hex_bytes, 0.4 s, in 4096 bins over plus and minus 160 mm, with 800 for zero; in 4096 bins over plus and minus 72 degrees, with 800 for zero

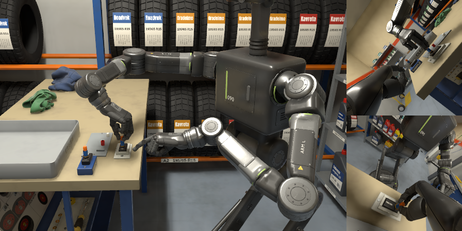R -182 508 1066, -1 100 0, 100 1 -6, 4, tips 15 36 124, 24 54 126, 6 55 125, -10 40 62, -21 39 56. L -67 518 909, -56 82 -14, 83 53 -17, 0, tips 32 -78 95, 29 -110 122, 5 -40 64, -10 -38 59, -22 -37 55. Base. Camera 580, 0 37 93, 100 -1 0

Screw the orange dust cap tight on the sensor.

8198007FB7F9808D73FEB80180F7F97FF7F38018017F180580180C7EE7FB8187DC8067FD7FF800800800FFF800800800800800800800800800800800800800800800800800800
